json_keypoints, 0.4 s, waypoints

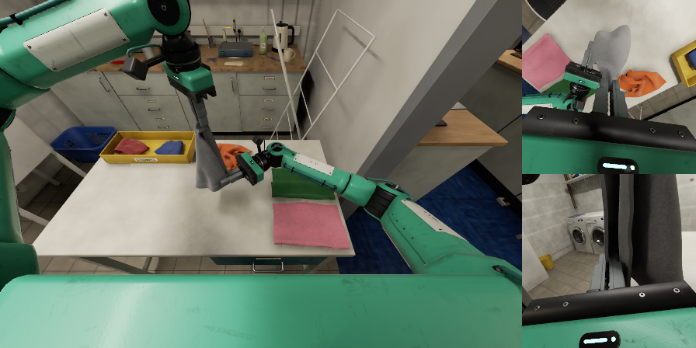R 461 120 1062, -55 84 0, 84 55 -1, 3. L 503 146 1261, 0 0 -100, 71 70 0, 4. Base. Head 0 52. Camera 132 1 1517, 62 0 -79, 0 -100 0
{"right": {"points": [526.7, 19.6, 1063.0, 451.3, 113.6, 1062.5, 470.5, 126.2, 1062.4]}, "left": {"points": [503.4, 146.4, 1380.9, 511.7, 154.9, 1260.9, 494.5, 137.9, 1261.0]}, "base": [0.0, 0.0, 0.000], "head": [-0.001, 0.901]}

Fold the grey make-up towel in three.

{"right": {"points": [526.6, 19.5, 1063.3, 452.4, 114.3, 1062.7, 469.1, 125.3, 1062.6]}, "left": {"points": [503.4, 146.5, 1381.1, 510.2, 153.5, 1261.1, 495.9, 139.5, 1261.1]}, "base": [0.0, -0.2, 0.000], "head": [0.000, 0.901]}
